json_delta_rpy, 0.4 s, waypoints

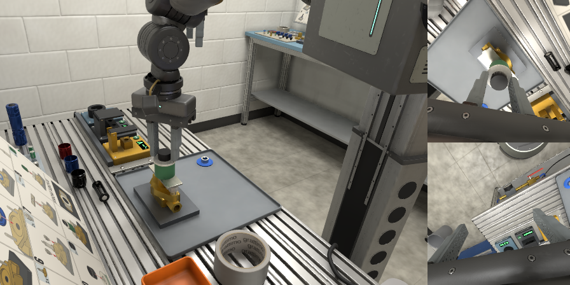R 412 -330 1129, 0 0 -100, 0 100 0, 110. L 571 95 995, 0 0 -100, 81 -59 0, 35. Base. Camera 656 652 1325, -28 -83 -48, -96 29 6

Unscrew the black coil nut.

{"right": {"position": {"x": 0.1, "y": 0.3, "z": 0.0}}, "left": {"position": {"x": -0.7, "y": 0.3, "z": -0.1}, "rotation": {"roll": 0.0, "pitch": 0.0, "yaw": -53.6}}, "base": {"forward": 0.2, "left": 0.0, "turn_left": 0.0}}
